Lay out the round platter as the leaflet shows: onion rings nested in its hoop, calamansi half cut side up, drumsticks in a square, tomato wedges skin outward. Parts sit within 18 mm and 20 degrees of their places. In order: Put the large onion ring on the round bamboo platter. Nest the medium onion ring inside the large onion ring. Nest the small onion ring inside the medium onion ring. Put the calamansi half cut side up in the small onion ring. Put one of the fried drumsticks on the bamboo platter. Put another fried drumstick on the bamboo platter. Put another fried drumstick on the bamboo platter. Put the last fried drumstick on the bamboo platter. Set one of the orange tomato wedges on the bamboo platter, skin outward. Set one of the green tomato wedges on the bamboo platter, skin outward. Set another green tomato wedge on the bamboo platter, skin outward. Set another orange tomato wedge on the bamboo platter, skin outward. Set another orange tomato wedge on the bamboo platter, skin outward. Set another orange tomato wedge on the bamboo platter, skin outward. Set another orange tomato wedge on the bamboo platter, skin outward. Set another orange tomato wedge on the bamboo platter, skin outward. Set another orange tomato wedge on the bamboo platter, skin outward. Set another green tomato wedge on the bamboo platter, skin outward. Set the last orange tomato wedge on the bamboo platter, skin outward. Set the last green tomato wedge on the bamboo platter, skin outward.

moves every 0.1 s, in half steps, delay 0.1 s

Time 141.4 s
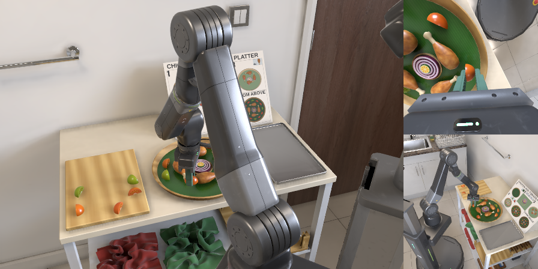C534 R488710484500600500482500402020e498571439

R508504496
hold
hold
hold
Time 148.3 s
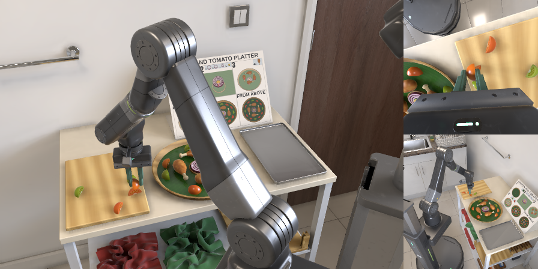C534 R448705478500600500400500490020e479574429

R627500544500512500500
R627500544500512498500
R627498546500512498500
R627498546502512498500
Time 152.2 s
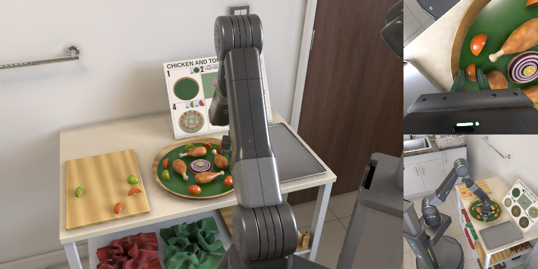C534 R527718509499600500402499517029e518581460

R490448493500500498500
R477456487498500498504
R453466477
R430474466
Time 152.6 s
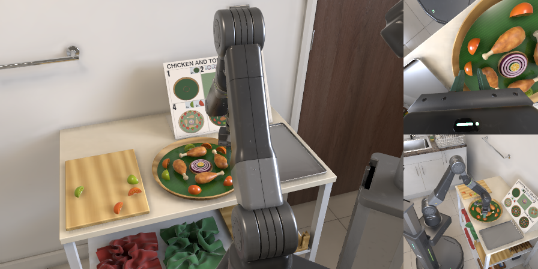C534 R524708507500600500402500517029e518575453

R403484454
R384494445
R376498439500498502500
R374498439
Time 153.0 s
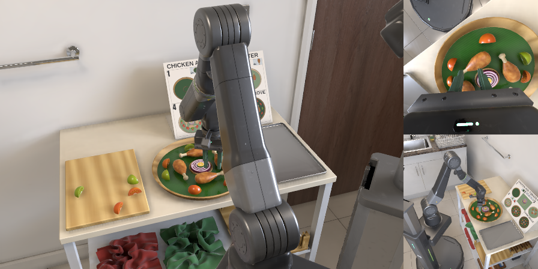C534 R502706497501600500401501517033e508571445

R374498439
R374500439
R376500439
R374500441
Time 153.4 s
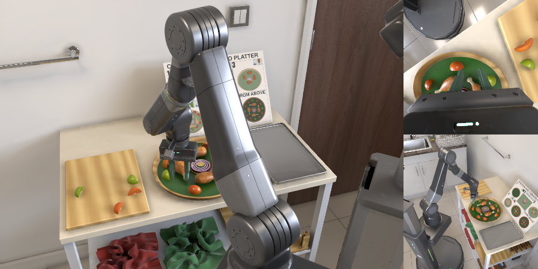C534 R476705484500600500401500516033e495570436

R374498441
R376498441500498502500
R386500445
R399504452
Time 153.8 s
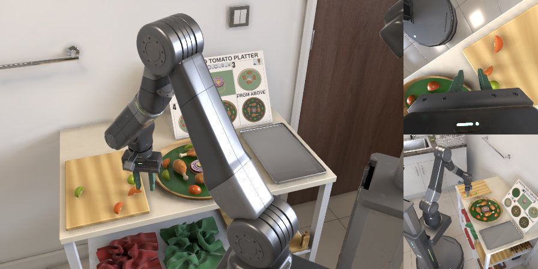C534 R450705471500600500401500516033e483572427

R418506463
R438506472
R459506478
R473504486
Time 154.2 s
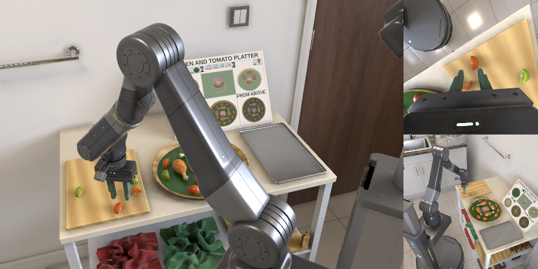C534 R434707463500600500401500516033e474575422

R488502493
R496500496
hold
R500500500
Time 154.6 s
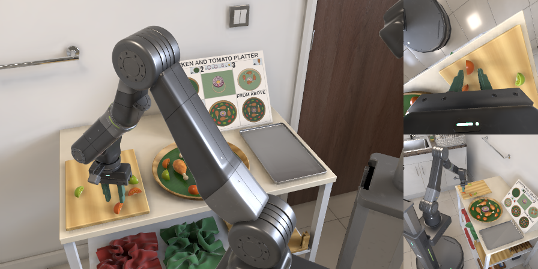C534 R431707462500600500401500516033e472576421

hold
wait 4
R504498500
hold
hold
